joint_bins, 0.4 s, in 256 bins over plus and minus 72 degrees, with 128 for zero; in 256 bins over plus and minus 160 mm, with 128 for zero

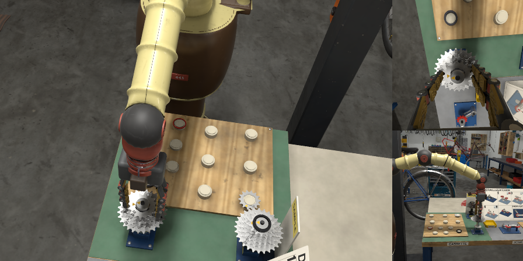R joints 2 50 12 52 0 66 1, 823 -31 141, 1 0 -100, 5 100 0, 66. Torso joints 266. Base. Camera 1315 48 1023, -64 2 -77, -8 99 10

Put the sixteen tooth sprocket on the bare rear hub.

128 128 128 128 128 128 128 149 128 128 128 128
